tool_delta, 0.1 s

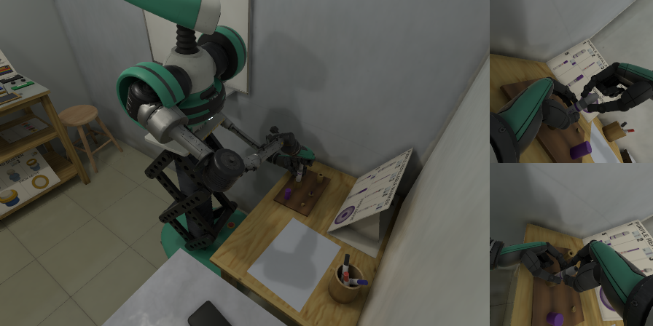R 247 791 884, 6 100 3, 90 -7 44, 7, tips 14 30 125, 16 60 125, 6 44 66, -10 40 59, -21 40 53. L 248 833 888, 25 0 -97, -97 -1 -25, 14, tips 15 -30 125, 24 -59 126, 6 -59 126, -10 -43 56, -22 -42 51. Base. Camera 916, 1 66 75, 100 -1 0

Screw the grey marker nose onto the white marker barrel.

R500500501500500500493t501508498i501494498m500500499r500502499l501500500 L500500500500500500486t503484495i498510497m499509496r500501500l500500500 B500500500
